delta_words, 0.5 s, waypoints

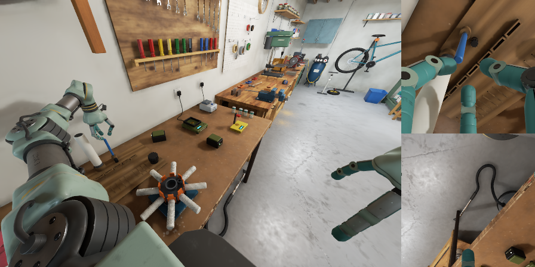R 303 257 109, 0 100 0, -79 0 62, 142, tips 0 -82 147, 71 41 147, -71 41 147. L -516 427 571, -5 100 4, 86 2 51, 30, tips 0 23 147, 20 -11 147, -20 -12 147. Base. Head 38 36. Camera 631, 0 59 81, 100 0 0

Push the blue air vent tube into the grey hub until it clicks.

R right 0 L left 14 down 8 away 6 ccw 1 open 1t500499500i500500500m500500500 B500500500
